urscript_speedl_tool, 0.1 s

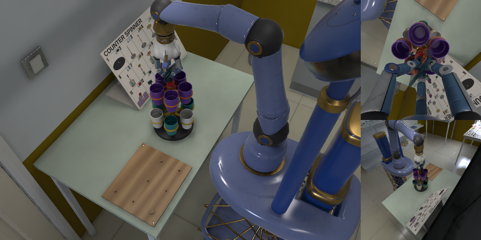R -61 854 865, 3 100 -4, -86 4 51, 2, tips 0 -11 146, 5 6 145, -6 5 144. Base. Camera 1156, -2 79 61, 100 2 0

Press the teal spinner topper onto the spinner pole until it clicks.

speedl(in_tool([0.004, -0.012, -0.011, 0.00, 0.00, 0.00]), a=5)
rq_move(250)
set_thumb([0.000, 0.000, 0.000])
set_index([0.003, 0.009, 0.002])
set_middle([0.000, 0.000, 0.000])
set_base([0.000, 0.000, 0.00])
